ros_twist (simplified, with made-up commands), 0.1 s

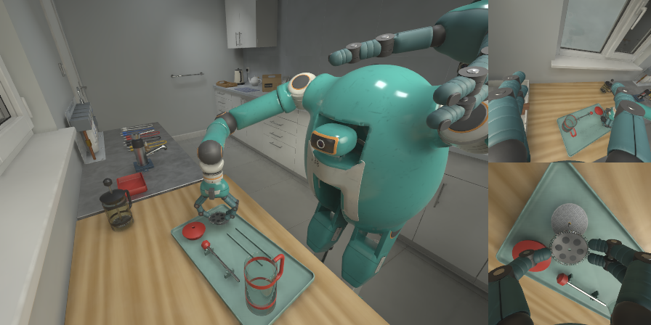R 441 -171 52, 0 0 -100, -82 58 0, 51, tips 0 -35 133, 12 33 133, -12 33 133. L 398 246 517, 89 -33 -32, -27 -94 21, 126, tips 0 75 145, 12 -74 147, -12 -74 147. Base. Camera 645 387 546, -44 -78 -45, -86 50 -4

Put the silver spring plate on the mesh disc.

right_twist: {linear: {x: -0.044, y: -0.064, z: -0.022}, angular: {x: 0.00, y: 0.00, z: 0.00}}
right_gripper: {position: 0.036}
right_thumb: {thumb_x: 0.000, thumb_y: 0.000, thumb_z: 0.000}
right_index: {index_x: 0.000, index_y: 0.000, index_z: 0.000}
right_middle: {middle_x: 0.000, middle_y: 0.000, middle_z: 0.000}
left_twist: {linear: {x: 0.000, y: 0.000, z: 0.000}, angular: {x: 0.00, y: 0.00, z: 0.00}}
left_gripper: {position: 0.126}
left_thumb: {thumb_x: 0.000, thumb_y: 0.000, thumb_z: 0.000}
left_index: {index_x: 0.000, index_y: 0.000, index_z: 0.000}
left_middle: {middle_x: 0.000, middle_y: 0.000, middle_z: 0.000}
cmd_vel: {linear: {x: 0.000, y: 0.000}, angular: {z: 0.00}}
